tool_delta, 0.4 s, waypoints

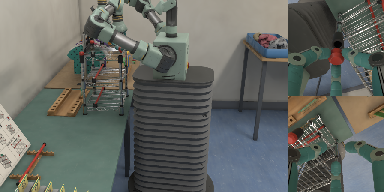R -273 398 2361, 0 100 0, 91 0 42, 36, tips 0 -26 147, 22 13 147, -23 13 147. L -129 438 1937, 8 100 3, -100 8 5, 21, tips 0 19 146, 16 -9 145, -16 -9 145. Base. Camera 850, 0 35 94, 100 0 0

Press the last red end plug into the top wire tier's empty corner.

R500500500500500500499i500500500m500500500 L504504518500500501485t500486494i484510490m517509490 B500500500
